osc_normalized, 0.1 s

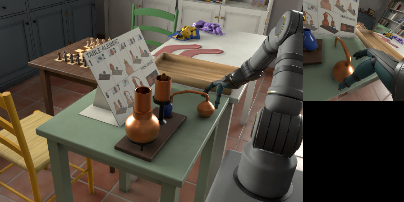R 311 -400 70, 28 26 -92, 70 -72 0, 81, tips 13 -10 103, 21 89 104, 5 90 105. Base. Camera 86 676 645, 36 -80 -48, -90 -43 4

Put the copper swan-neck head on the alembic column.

[0.012, 0.014, -0.040, 0.000, 0.000, 0.000, -1.00, 0.000, 0.000, 0.000, 0.000, 0.000, 0.000, 0.000, 0.000, 0.000, 0.000, 0.000, 0.000]
